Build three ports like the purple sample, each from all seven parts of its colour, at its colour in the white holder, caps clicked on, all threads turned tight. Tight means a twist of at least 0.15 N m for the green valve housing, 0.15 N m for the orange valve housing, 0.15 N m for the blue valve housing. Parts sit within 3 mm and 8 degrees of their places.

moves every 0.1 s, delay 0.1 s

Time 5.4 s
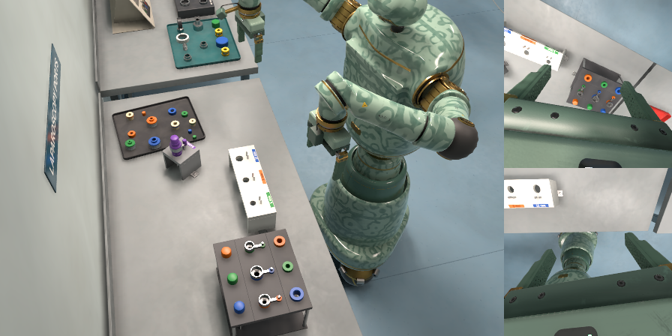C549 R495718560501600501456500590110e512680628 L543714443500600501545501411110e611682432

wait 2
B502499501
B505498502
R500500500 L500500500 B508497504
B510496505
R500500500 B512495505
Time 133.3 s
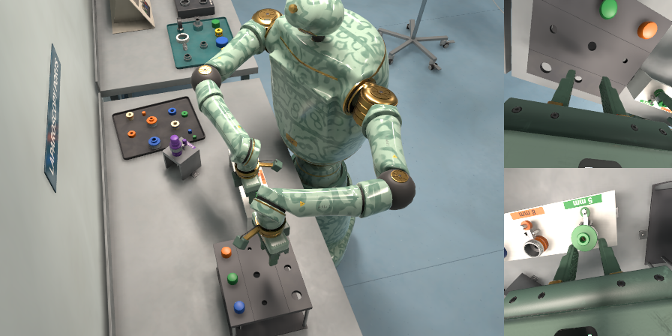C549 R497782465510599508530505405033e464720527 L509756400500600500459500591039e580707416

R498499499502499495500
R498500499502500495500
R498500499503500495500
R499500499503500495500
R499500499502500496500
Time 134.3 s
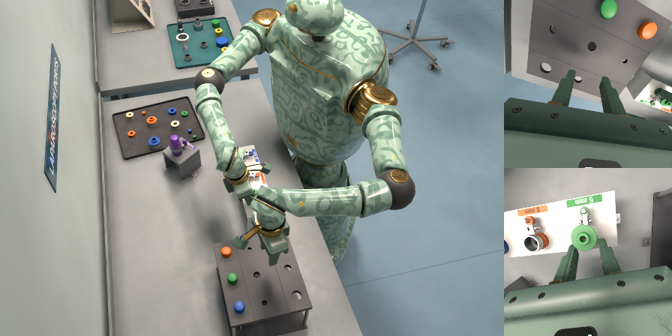C549 R496782464522596515532507406032e466722526 L509756400500600500459500591039e580707416

R500499500500501499500
R500500500500501498500
R500500500500500497500
R501500500500500496500
R501500500500500497500
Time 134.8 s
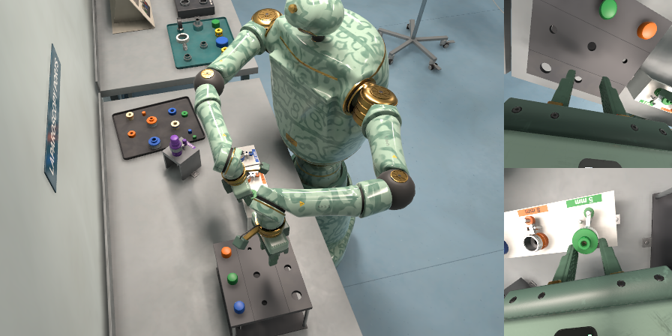C549 R496782464526595515532506405034e466723526 L509756400500600500459500591039e580707416

R500501500500500498500
hold
R501502500
hold
R501503501
hold
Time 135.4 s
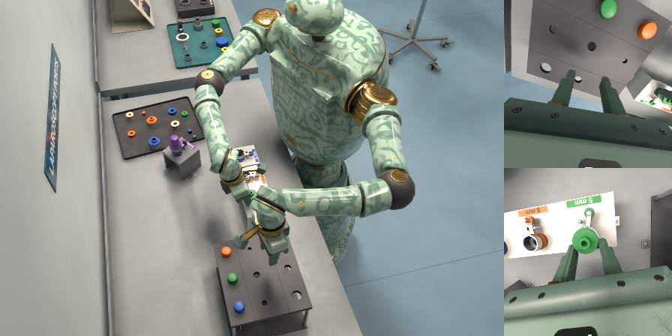C549 R495782464528595515532506405034e466723526 L509756400500600500459500591039e580707416

R501503501500500500500
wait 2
R501502501
R501501501
R501500501
R501499501500500501500
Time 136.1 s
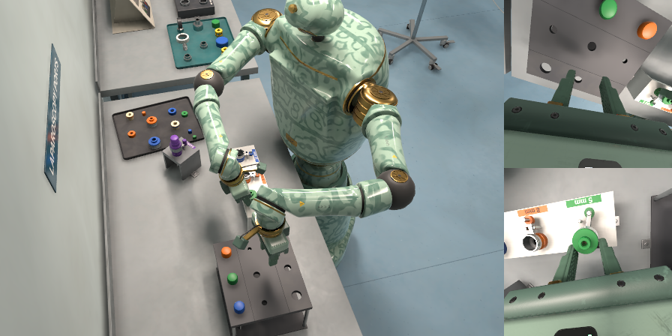C549 R495782464528595515532506405034e465723526 L509756400500600500459500591039e580707416

R501498501499500502500
R501497501499500503500
R501497501499500504500
R502497501499500504500
R502496501499500504500
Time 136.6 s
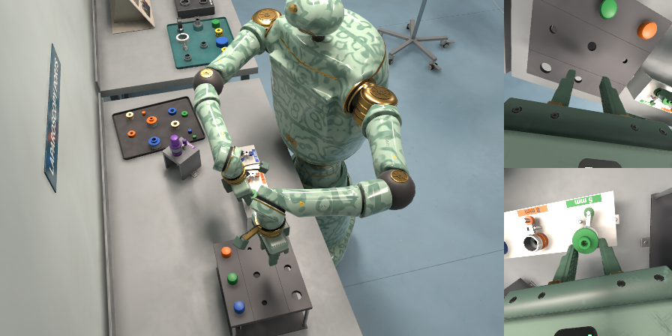C549 R496782464523596514532506405034e465722526 L509756400500600500459500591039e580707416

R502496501499500504500
R501498501499500503500
R501499501499500502500
hold
hold
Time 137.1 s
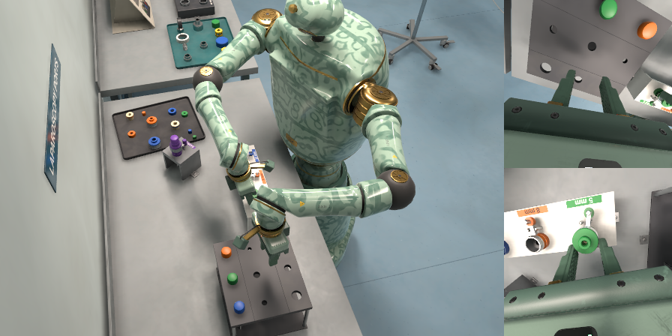C549 R496781464517598512531506405034e465720526 L509756400500600500459500591039e580707416

R501499500500496500500
R501499500500492500500
R501500500500490500500
R501500499500489500500
R501499499500490500500
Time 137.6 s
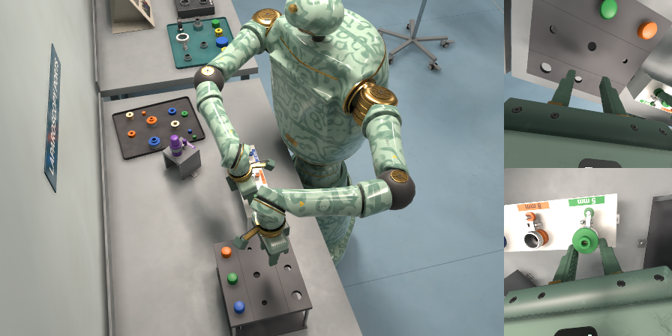C549 R497781464516598514543506410034e467719525 L509756400500600500459500591039e580707416

R500500500500492500500
R500501501500495500500
R501501501
R501502500
hold
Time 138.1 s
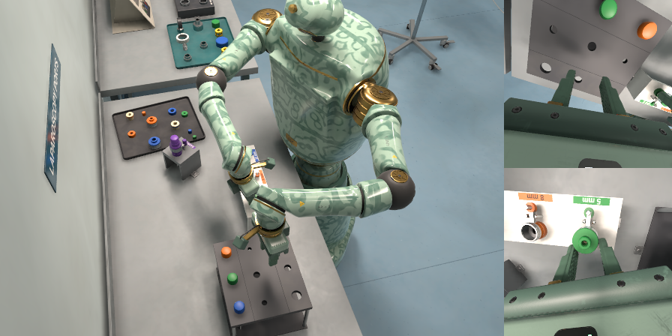C549 R497781464514598515552506415034e468719524 L509756400500600500459500591039e580707416

hold
hold
R500500501498500500500
hold
R500501500
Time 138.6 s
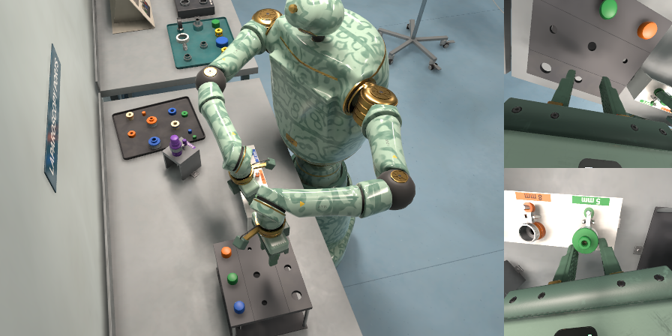C549 R497782464514598514552504415034e467720525 L509756400500600500459500591039e580707416

hold
R500501500
hold
R500500501
R501500501
hold
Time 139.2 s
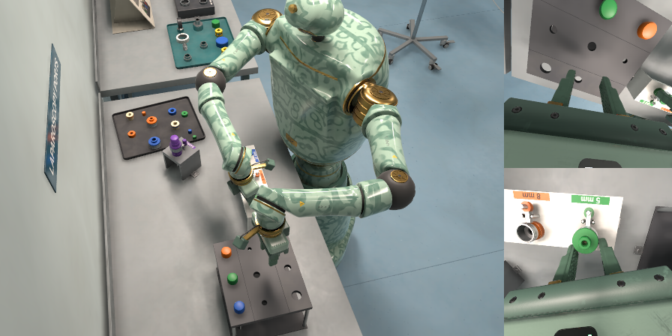C549 R497783463514598514552504415034e467720525 L509756400500600500459500591039e580707416

hold
hold
R500499500499500500513
hold
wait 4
R503498502497500504500
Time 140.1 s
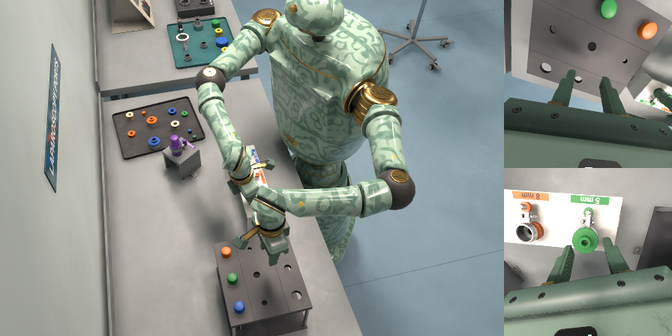C549 R497783463514598513552504415047e467720525 L509756400500600500459500591039e580707416

R506497504493500508500
R507496504492500509500
R506496504493500508500
R503498503496500505500
hold
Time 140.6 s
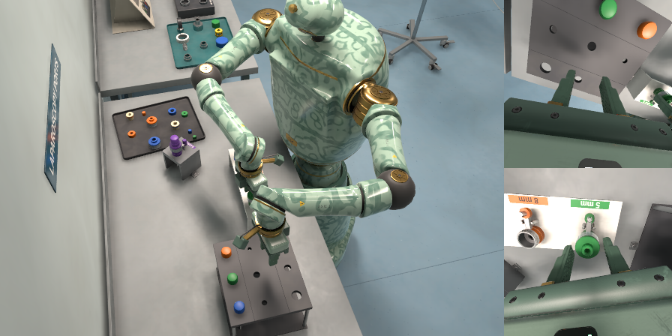C549 R499781465501600501552500414047e463718527 L509756400500600500459500591039e580707416

R501500500
hold
hold
hold
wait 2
R501499500500500500497
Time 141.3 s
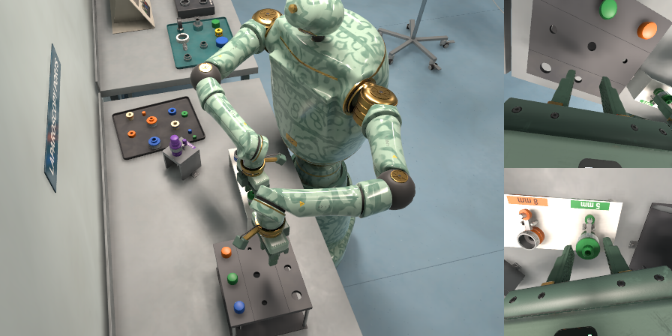C549 R499782465501600501552500414046e464718527 L509756400500600500459500591039e580707416

hold
R500499500500500500497
hold
R500500501499500500497
hold
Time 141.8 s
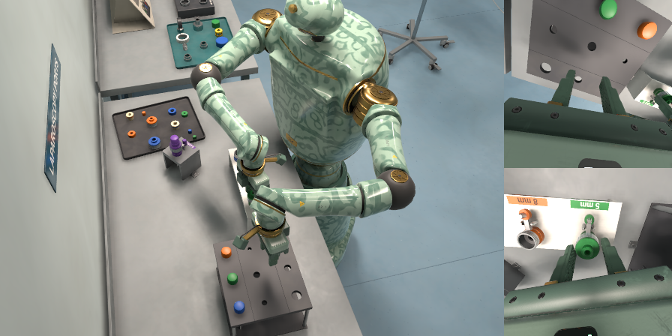C549 R499781465501600501552500414038e463718527 L509756400500600500459500591039e580707416

R500499500500500500497
R500499500
hold
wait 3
R501499501500500500494
hold
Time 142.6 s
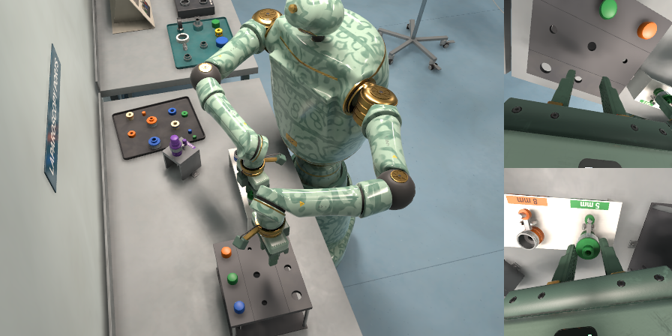C549 R499782465501600501552500414036e463718527 L509756400500600500459500591039e580707416

hold
R500500500
hold
hold
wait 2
R500501500500507500500
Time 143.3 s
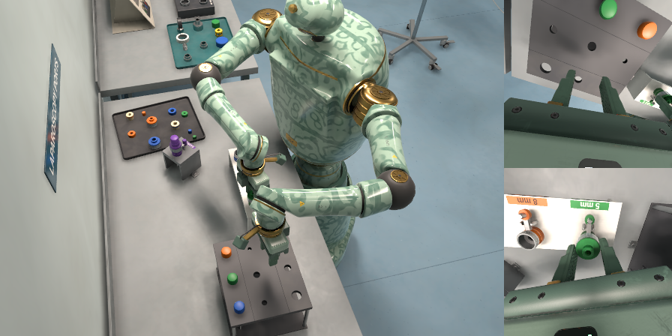C549 R499782465501600501552500414036e463718527 L509756400500600500459500591039e580707416

R500502500500513500500
R500502500500515500500
R501502499500515500500
R501502499500510500500
R502502499499504500500
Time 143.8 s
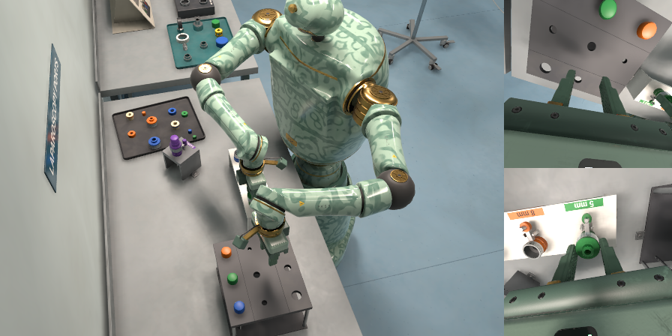C549 R499782465501600501531501405035e463719527 L509756400500600500459500591039e580707416

hold
hold
R502501499500506500500
R502501499500512500500
R502501499499514499500
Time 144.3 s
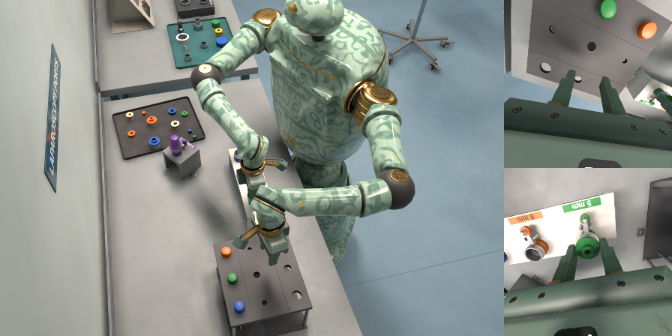C549 R499782465500600501522501402035e464719527 L509756400500600500459500591039e580707416

R501501499499512499500
R501501499500508500500
R502501499500504500500
hold
hold
R501501499499500499500
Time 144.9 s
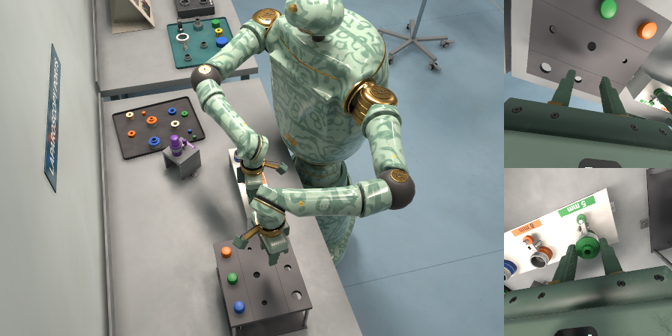C549 R499782465501600501511501401035e463720527 L509756400500600500459500591039e580707416

R501501499499498499500
R500500499500497499500
R500500499500498499500
R500500499499499499500
hold
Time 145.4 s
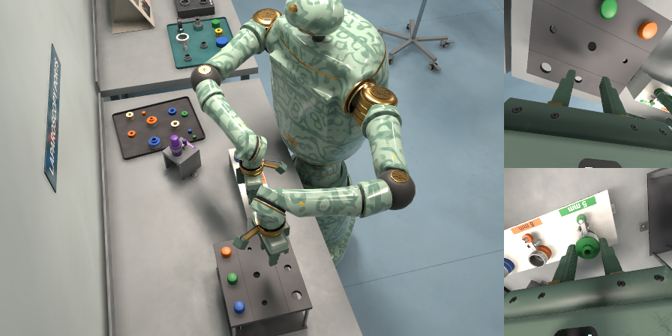C549 R499782465503600501515501401035e463720528 L509756400500600500459500591039e580707416

hold
hold
R500500499500500500513
hold
R500500500499500500500
hold
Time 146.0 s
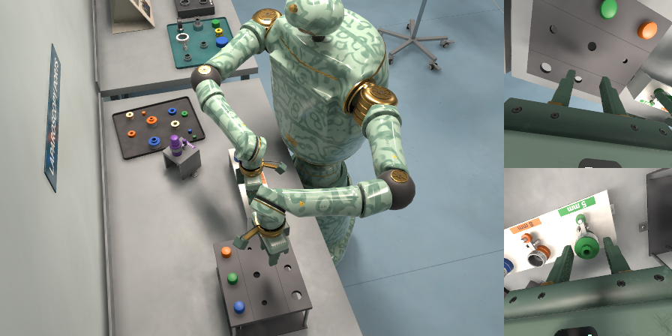C549 R499782465503600501515501401048e463720528 L509756400500600500459500591039e580707416

hold
hold
hold
R500486501e499495500
R500472502e498486501
R496469509500499500500e492482506
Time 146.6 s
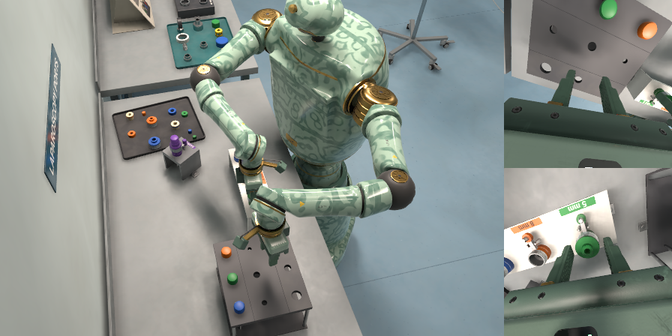C549 R499776465503600501515500401048e462717528 L509756400500600500459500591039e580707416

R491474519500498500500
R483487533500497500500
R476500546501496500500
R473509552501496500500
R472513553500496500500
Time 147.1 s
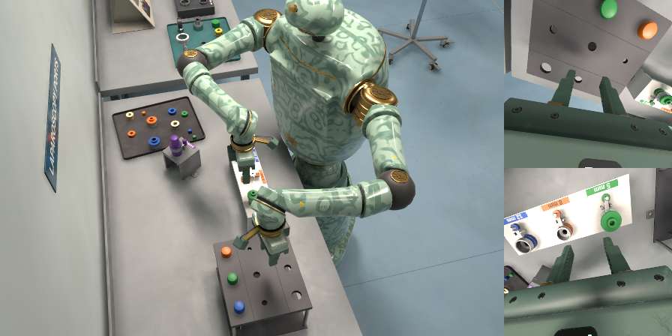C549 R490770481502600500520500402048e447714544 L509756400500600501459499591039e580707416

R473514552501495500500
R473514552501495501500
R473514551501495501500
R473515552501495500500
R473515552501495500500
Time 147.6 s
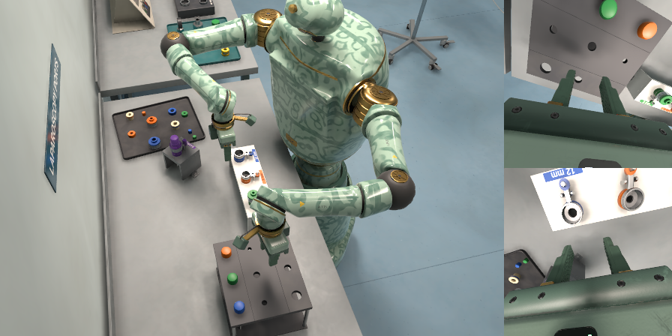C549 R472779512502600500530500405048e434717574 L509756400500600501459499591039e580707416

R473514552500494500500
R473514552500494500500
R473514552501495500500
R473514551501495501500
R474514551501495501500
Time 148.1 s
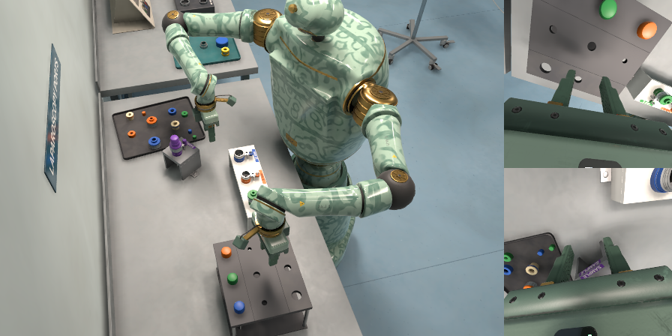C549 R458786538502600500539499408048e434718609 L509756400500600501459499591039e580707416

R474513550500495500500
R473513550500495500500
R473514551500496501500
R473514550500496501500
R473514550501496501500
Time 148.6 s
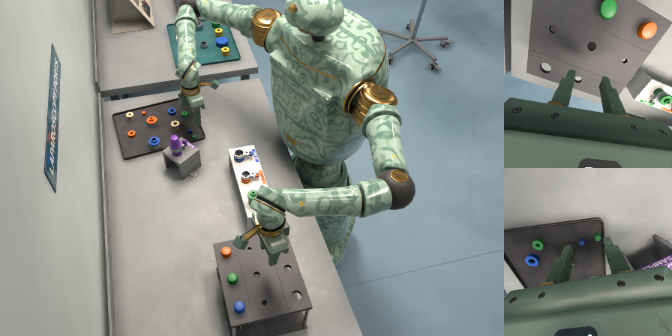C549 R443793566501600500547499412048e449719638 L509756400500600501459499591039e580707416

R474514548501496501500
R480515536
R487515525500498500500
R494509512
hold
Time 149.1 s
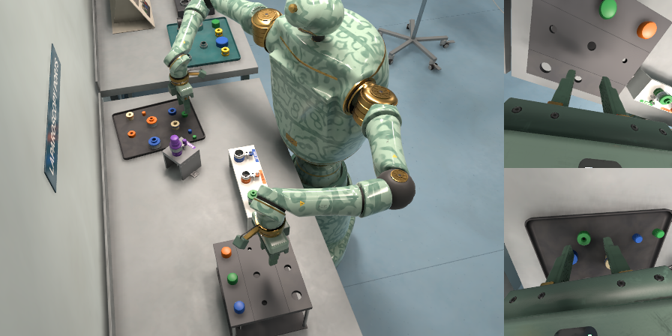C549 R432802586502600500552499415048e457719647 L509756400500600500459500591039e580707416

R500500500
hold
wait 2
R501499499
hold
hold
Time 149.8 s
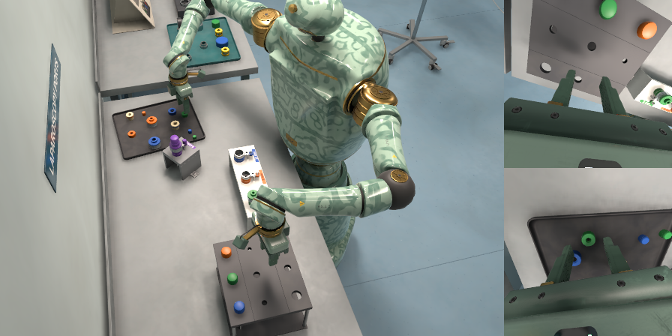C549 R432802586501600500552499415048e457719647 L509756400500600500459500591039e580707416

hold
R500508500500500500491
R500516500
R500517500
R501515500
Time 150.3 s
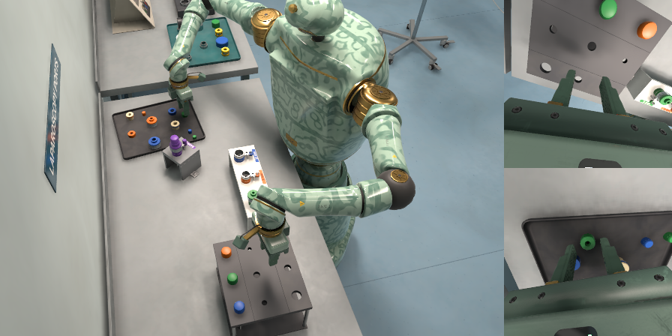C549 R432807586501600500552500415039e455720645 L509756400500600500459500591039e580707416

R501509500
hold
hold
hold
R500499500500500500461
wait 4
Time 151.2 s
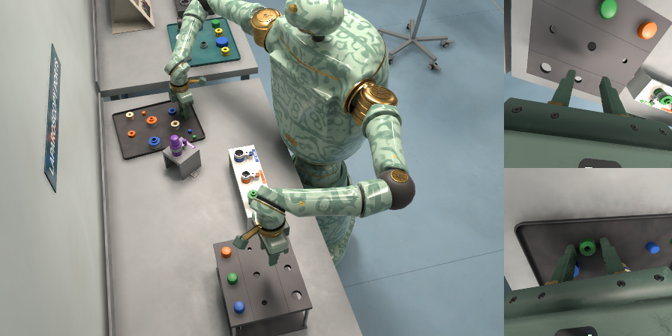C549 R432810586501600500552500415039e455720645 L509756400500600500459500591039e580707416

hold
hold
hold
R501492499
R503479497500499501500
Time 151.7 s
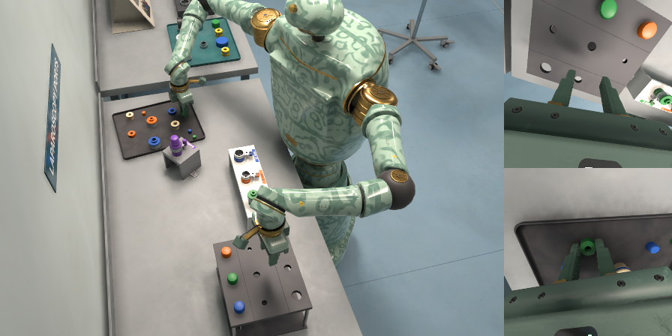C549 R432808585501600500552500415024e455720645 L509756400500600500459500591039e580707416

R508470486500496501500
R517467470500493500500
R524471458501492499500
R527479452500492499500e471497466
R528485450500491499500
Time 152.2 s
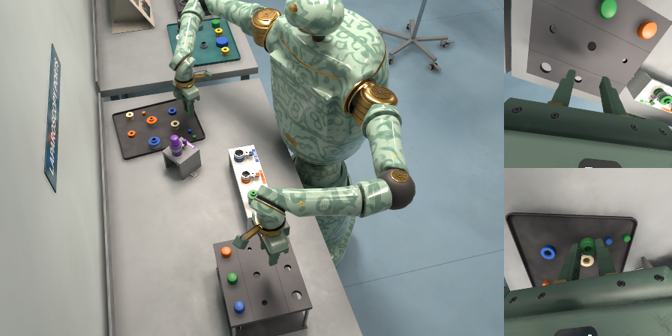C549 R442793568501600501562500422024e448718637 L509756400500600500459500591039e580707415

R527486449500490500500
R529488448500490500500
R529489448500490500500
R529488448499490499500
R528488448499490499500
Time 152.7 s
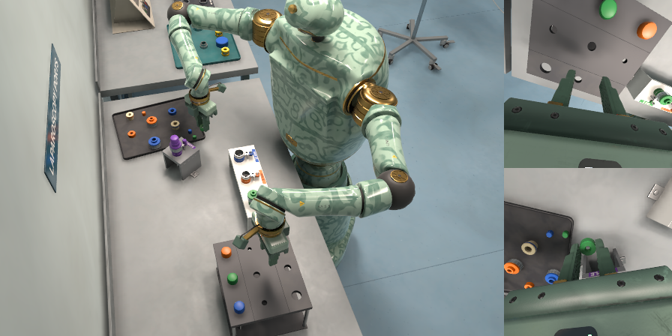C549 R458786539500600501576500435024e434717605 L509756400500600500459500591039e580707415

R528488448500489500500
R528488448499489500500e499493435
R528488448499490500500
R528488448499490500500
R529488448499489500500
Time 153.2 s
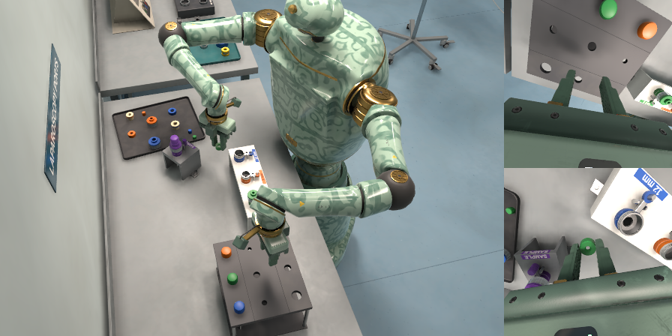C549 R474780510500600501588501452024e435714569 L509756400500600500459500591039e580707415

R528487447499490500500
R527487447499490500500
R528488447499490500500
R528488447499491500500
R527489447499492500500
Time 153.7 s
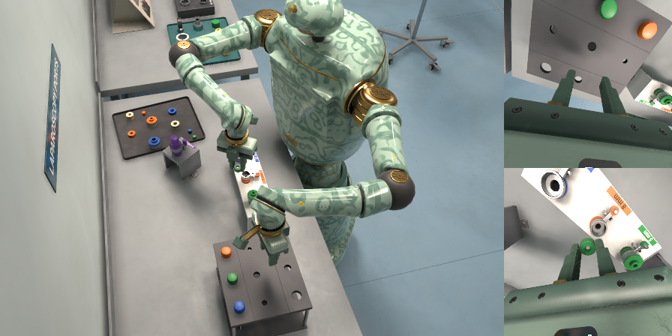C549 R492773478500600502596501471024e450710540 L509756400500600500459500591039e580707415

R523493454499494500500
R517500465499495500500
R509503478
R503502491
hold
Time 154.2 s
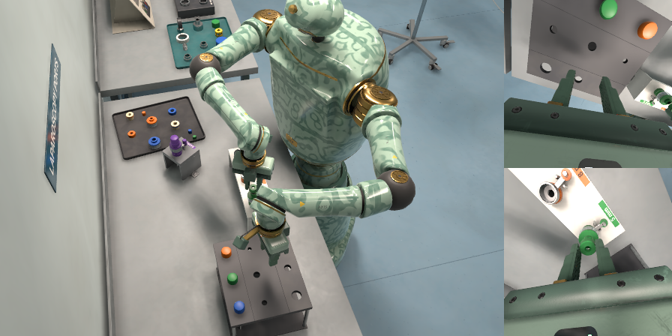C549 R500772465500600502597500476024e464710527 L509756400500600500459500591039e580707415

R498500501499500500500
R499500500
R500502500
R500507500
R500510501
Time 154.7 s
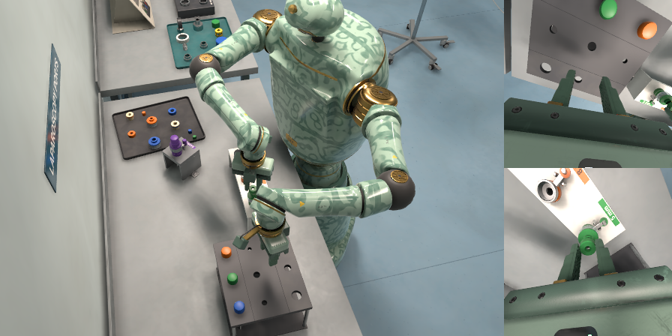C549 R499774465500600501597500476024e464711527 L509756400500600500459500591039e580707415

R500509501
R500507500
R500506500
R500506501
R500506501
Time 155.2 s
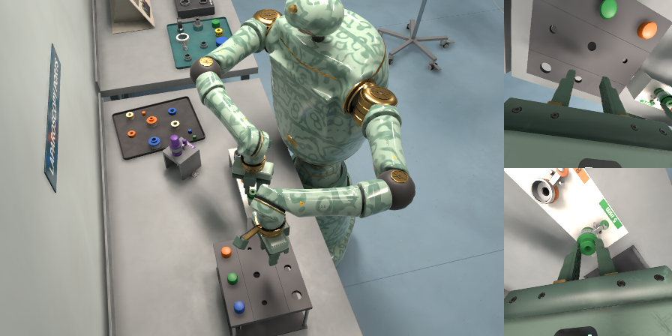C549 R499777465500600500597500476024e464713527 L509756400500600500459500591039e580707415

R500509501
R500511501
R500512501
hold
R500507500
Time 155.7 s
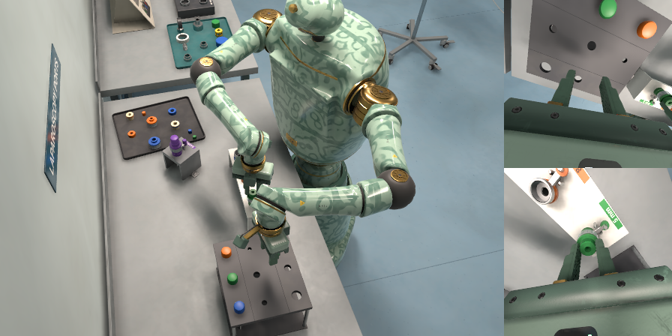C549 R499778465500600500597500476024e464713527 L509756401500600500459500591039e580707415

R500502500
R500500501
hold
hold
R500500500500500500513
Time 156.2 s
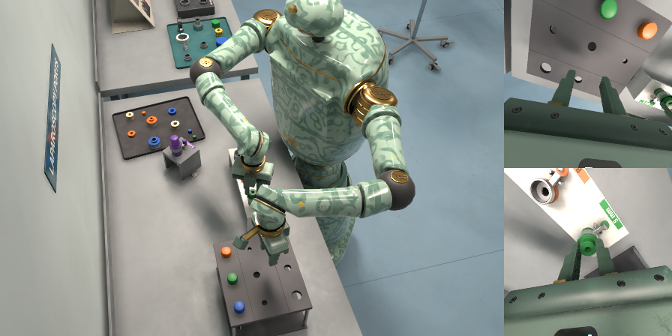C549 R499778465500600500597500477024e463713527 L509756400500600500459500591039e580707415

hold
hold
hold
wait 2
R499487503500499500500
R496475508500497500500
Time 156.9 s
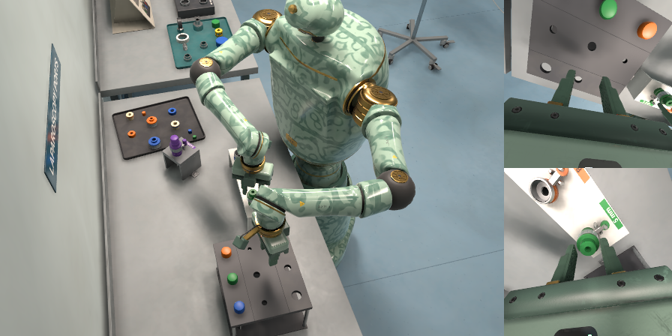C549 R499776465500600501597500477037e463712527 L509756400500600501459500591039e580707415

R487478523500495500500
R478488539500492500500
R471498549500490500500e462497542
R469506552501489500500e464503546
R469509553501488500500
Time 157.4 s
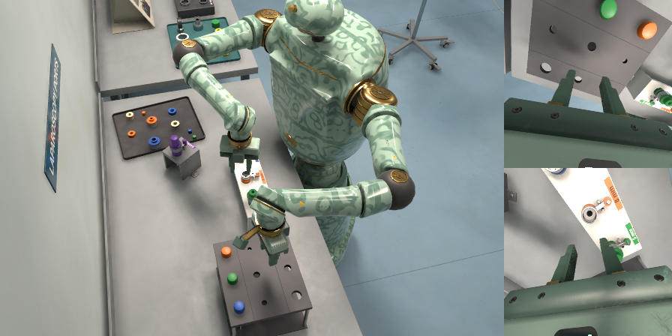C549 R486771485500600500600500493037e446707545 L509756400500600500459500591039e580707416

R470509553501487500500
R469509553501487500500
R469510553501487500500
R469510554501486500500
R469510553501486500500
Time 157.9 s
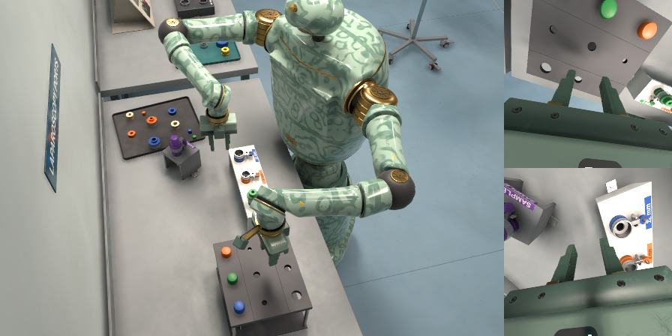C549 R468776514500600500598500518037e434707576 L509756400500600501459499591039e580707416

R469512553501487500500
R469514552501487500500
R470518551501488500500
R471522549501488500500
R474529545500488500500
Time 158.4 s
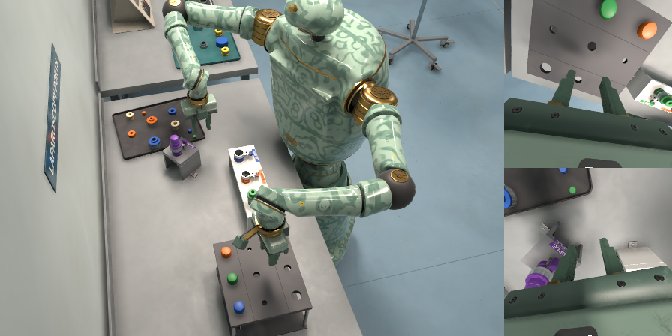C549 R451785542501600500591499541037e435710610 L509756400500600501459499591039e580707416

R477535539500490500500
R485536526501493501500
R493530512501496501500
R497517504
R500505501500499500500
